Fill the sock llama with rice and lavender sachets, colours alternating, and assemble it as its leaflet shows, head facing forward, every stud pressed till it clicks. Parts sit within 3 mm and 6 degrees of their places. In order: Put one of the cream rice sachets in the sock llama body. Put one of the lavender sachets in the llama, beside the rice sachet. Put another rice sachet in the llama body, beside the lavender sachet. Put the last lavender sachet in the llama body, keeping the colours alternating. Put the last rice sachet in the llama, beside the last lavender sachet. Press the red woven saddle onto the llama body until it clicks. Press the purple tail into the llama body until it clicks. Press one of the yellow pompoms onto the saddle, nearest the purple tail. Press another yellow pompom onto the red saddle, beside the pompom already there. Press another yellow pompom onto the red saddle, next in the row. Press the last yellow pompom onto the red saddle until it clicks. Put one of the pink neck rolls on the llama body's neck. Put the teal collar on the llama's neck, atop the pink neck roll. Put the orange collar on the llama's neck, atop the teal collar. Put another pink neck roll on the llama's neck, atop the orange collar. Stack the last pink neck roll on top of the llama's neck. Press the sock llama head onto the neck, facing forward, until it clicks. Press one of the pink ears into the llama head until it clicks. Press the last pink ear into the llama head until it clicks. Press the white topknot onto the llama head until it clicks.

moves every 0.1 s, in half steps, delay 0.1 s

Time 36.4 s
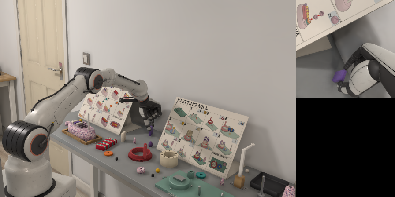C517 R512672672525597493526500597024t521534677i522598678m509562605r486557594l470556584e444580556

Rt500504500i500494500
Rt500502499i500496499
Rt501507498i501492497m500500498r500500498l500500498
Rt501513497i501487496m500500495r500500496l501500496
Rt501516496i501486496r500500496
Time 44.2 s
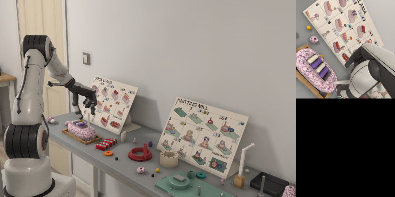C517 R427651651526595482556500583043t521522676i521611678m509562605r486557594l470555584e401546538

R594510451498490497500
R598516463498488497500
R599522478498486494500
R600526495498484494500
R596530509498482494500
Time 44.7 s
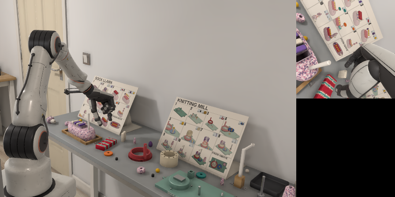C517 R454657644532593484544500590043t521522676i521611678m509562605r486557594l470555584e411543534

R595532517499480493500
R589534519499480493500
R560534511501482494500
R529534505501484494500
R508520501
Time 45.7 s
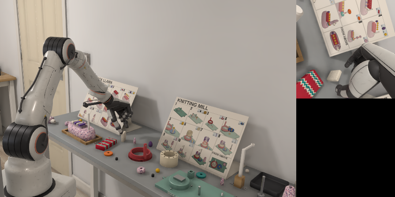C517 R473667648540591488527500596042t521523676i521611678m509562605r486557594l470555584e420549540

R499520498502496499500i500495500
R500524497t500505500i500494500
R500518497t500504500i500494500
R500510497i500494500
Rt500503500i500494500
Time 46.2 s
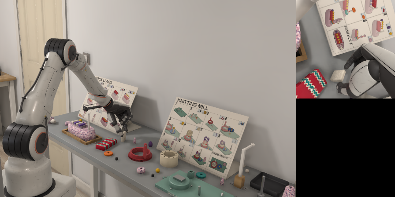C517 R473672648541591490526500597029t521531676i521602678m509562605r486557594l470555584e421550542

Rt500503500i500494500
Rt500503500i500494500
R499498498t501503500i500494500
Rt501504500i500494499
Rt500499500i499499499
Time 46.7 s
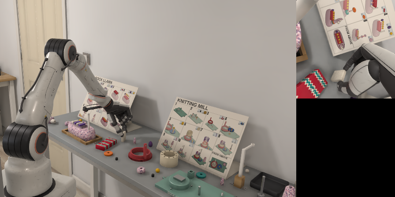C517 R473672648541591490526499597022t521534677i522595678m509562605r486557594l470555584e421550542

Rt500504499i500494498m500500499r500500499l500501499
Rt501510498i502489498m500500495r500500496l501501497
Rt501516497i502485497l501501496
R500494497500502500500m500500495r500500496l501501496
R502474499500510500500t501516497i502486496m500500495r500500496l501501496
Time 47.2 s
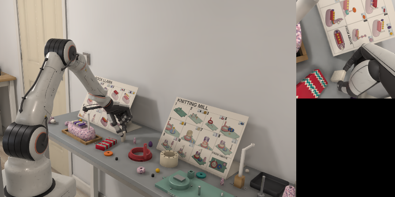C517 R473672648541591489526500597021t521535676i522592678m509562600r486557590l470556580e420550542

R498454507500518500500r500500496
R480452539500522503500m500500496r500501496l500501497
R459462571500522503500m500500496r500501496l500501497
R444468587500524503500
R439468584500524503500m500500496r500501496l500501497
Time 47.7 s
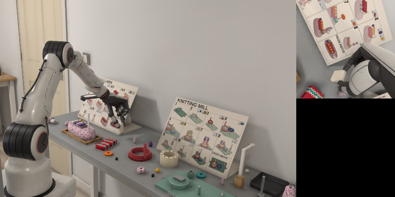C517 R465662661536592482545500589021t521535676i522592678m509562594r486558584l469558575e416556549

R430468566501524502500m500501496l500501497
R415466547501524502500
R404466514500518500500m500502498r499502498l500501499
R405470483499514498500
R405472463498512497500
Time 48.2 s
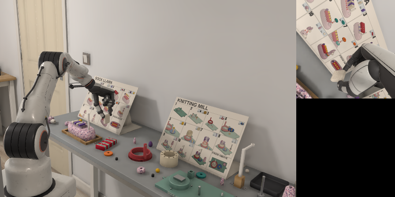C517 R442654669530592475562501579022t521535676i522593678m509564589r486560580l469559573e405564557

R410476454498510497500r500502499
R412476450496510498500
R415480450497508500500
R440498463497506500500
R467516478
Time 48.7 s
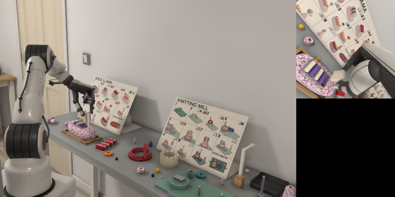C517 R419649658529592472568500573022t521535676i522593678m509564589r486561580l469560572e395557550

R489516489496502501500
hold
R502498496
hold
hold
R503498498500502500500
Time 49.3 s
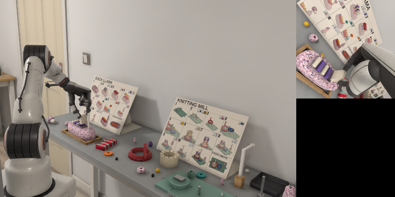C517 R417652656529591470569502573022t521535676i522593678m509564589r486561580l469560572e394558551

R503502498502504499500
R500506497
R500510497
R502514496
R502520496
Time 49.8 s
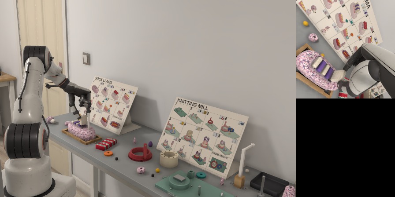C517 R417654656529591470570501571022t521535676i522593678m509564589r486561580l469560572e394559552

R500528497
R502534499
R502534499
R500530497
R502522496
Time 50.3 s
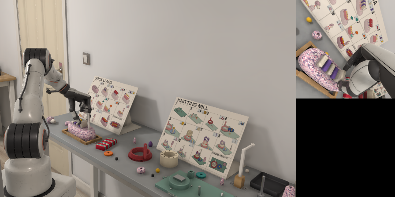C517 R417662657529591470570501571022t521535676i522593678m509564589r486561580l469560572e393562555

R500514497
R500506497
R500500497
R502496499501500502500
hold
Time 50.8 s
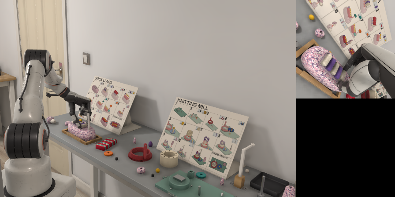C517 R417666656529591470570501572022t521535676i522593678m509564589r486561580l469560572e393563555

Rt502512498i501490498
R500498497t500504499i500496499
Rt500499500i500501500
Ri500501500
Rt500498500i500502500
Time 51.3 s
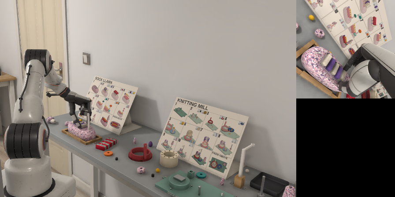C517 R417666656528591470570501571024t521534677i522594678m510564589r486561580l469560572e394563555

Rt500498500i500502500
Rt500494500i500507500m500499502r500499502l500499502
Rt500496500i500507500m500499508r500500505l500500504
Rt501499500r500499506l500498505
Rm499500509r500495506l501497508
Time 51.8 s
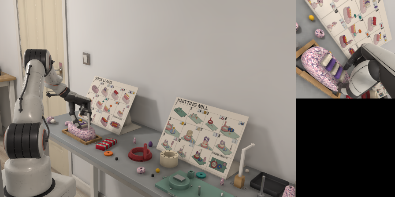C517 R417666656528591470570502571032t521529677i522601678m510563594r486561583l468559575e394563555

Rm499499508r500496506
Rm499499507r500500505l501499503
Rr500501505l501500502
Rm500500502r500500503l501500502
Rr500499502
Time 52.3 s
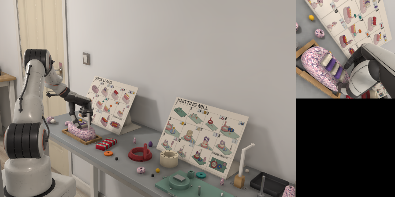C517 R417666656528591470570502571031t521530677i522603678m508562604r486558592l469556583e394563555

R500494497t500497500i500502500m500500501r500500501l501499502
R502482499503508500500t500491500i500508500r500500501
R503466498505518503500t500486500i500513500
R503450498507526505500t500488500i499512500
R505440496509532505500
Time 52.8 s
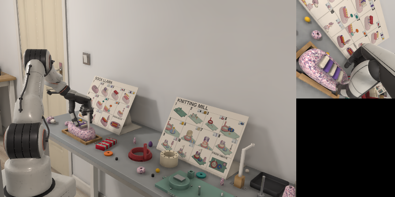C517 R417661656524593471576501565046t521520677i522613678m509562605r486557594l470555585e394562555

R505438496509534505500t500497500
R505438496509534505500i500501500
R510448490507534505500
R517464476507534505500
R532496450510534503500
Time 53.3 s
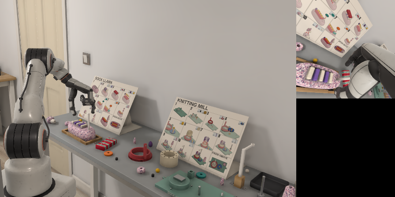C517 R418646655510596474593500537054t521515677i521618678m508562605r486557594l470555585e396561554

R546524426510534500500
R554538414508534501500
R554538417508534501500
R552536424508534501500
R552538431510534500500
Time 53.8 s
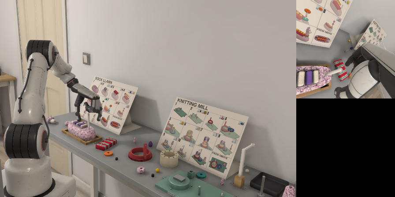C517 R429653638502598482600500509054t521515677i521618678m508562605r486557594l470555585e401552546

R556538451510534500500
R561540470509534498500
R565540489508534497500
R561538500509534495500
R551538503509534495500
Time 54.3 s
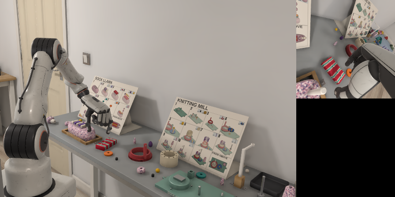C517 R446665628498600493596500474054t521515677i521618678m508562605r486557594l470555585e409553547

R537538502509530495500
R520532500508526497500
R506520498505518496500
R500508497503510498500
R499502498502502499500
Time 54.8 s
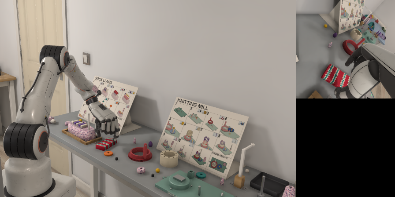C517 R453674629500600500587500451054t521515677i521618678m508562605r486557594l470555585e412559552

hold
hold
R502514499t500505500i500495500
R502528499500498500500
R502532499t500505500
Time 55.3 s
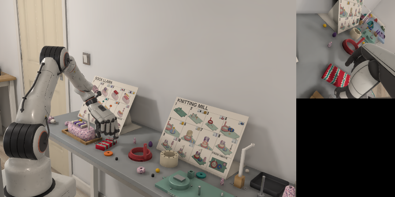C517 R453676630500600500587500451050t521517677i521615678m508562605r486557594l470555585e412560553

R500526497t500504500i500495500
R500514497t500504500i500495500
Rt500504500i500495500
Rt500504500i500494500
Rt500504500i500494500
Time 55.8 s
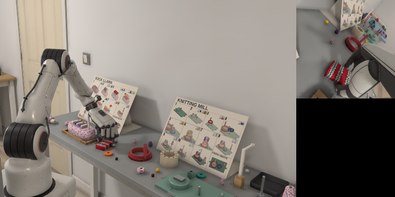C517 R453681630500600500588500452040t521523677i521608678m509562605r486557594l470555585e412562555

Rt500504500i500494500
Rt500505500i500494500
Rt500505500i500494500
Rt500501500i500498500
Rt501509499i501489498m500500498r500500498l500501498
Rt501519496i502480495m500500495r500500496l501500496
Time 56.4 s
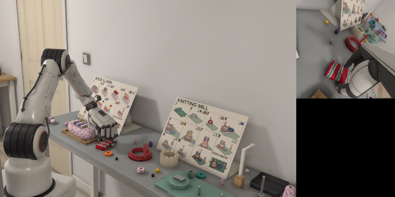C517 R453681630500600500588500452033t521528677i522602679m509562605r486557593l470555585e412562555

R500496497500498500500t502526494i503475493r500500496l501500496
R500476497500490500500m500500495r500500496l501501496
R500452500501482502500t502527494i503475493m500500496r500500496l501501496
R499430508501472502500m500500496r500500496
R496426518500466500500m500500496r500501496l500501497
